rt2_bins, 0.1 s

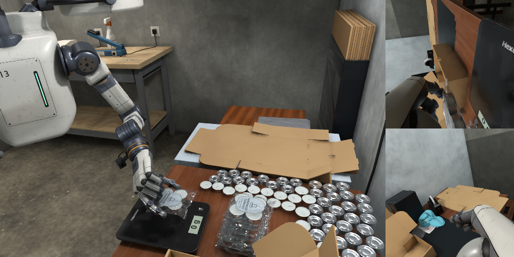R 483 -53 331, 38 71 -60, 90 -42 7, 96, tips 15 -12 123, 21 106 124, 4 106 125, -13 107 122, -28 104 102. L 446 277 93, 56 59 -58, -73 69 0, 59, tips 15 3 124, 15 -96 125, 6 -45 62, -10 -43 56, -22 -42 51. Camera 975 127 570, -81 36 -46, 43 90 -8

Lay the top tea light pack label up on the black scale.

0 128 128 128 128 128 128 0 128 128 128 128 128 128 128 128 128 128 128 128 128 128 128 122 121 117 128 128 130 139 128 128 128 128 128 128 128 128 128 128 128 128 128 128 128
